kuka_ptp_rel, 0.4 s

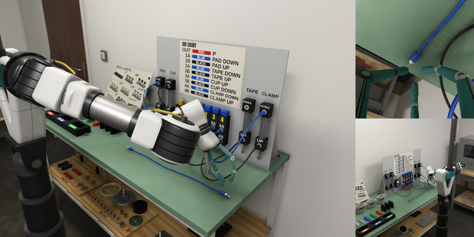R joints 56 66 -79 113 45 -93 45, 516 -487 62, 13 -47 -87, 99 11 8, 30, tips 0 -21 200, 18 10 199, -19 11 200. Torso joints 494. Base. Camera -223 -933 668, 67 63 -38, 69 -72 1

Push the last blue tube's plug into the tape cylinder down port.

PTP_REL {A1 -2.82, A2 -2.94, A3 -0.80, A4 -4.29, A5 -1.77, A6 1.41, A7 4.05}
GRIP(28.5)
SET_thumb({thumb_x 0.0, thumb_y 2.0, thumb_z 0.0})
SET_index({index_x -1.1, index_y -0.5, index_z 0.0})
SET_middle({middle_x 2.1, middle_y 0.4, middle_z 0.3})
